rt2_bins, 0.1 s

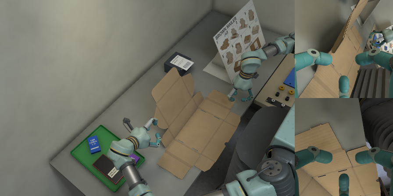R 352 -234 75, 2 17 -98, -66 74 11, 41, tips 0 -29 132, 24 15 132, -25 15 132. L 536 194 175, 3 -89 -46, -2 -46 89, 42, tips 0 29 133, 25 -15 132, -25 -15 132. Base. Camera 80 690 1208, 44 -46 -77, -78 -62 -8

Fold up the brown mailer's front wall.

0 129 128 128 128 128 128 181 128 128 128 128 128 128 128 128 128 129 128 127 128 128 128 180 128 128 128 128 128 128 128 128 128 126 127 128
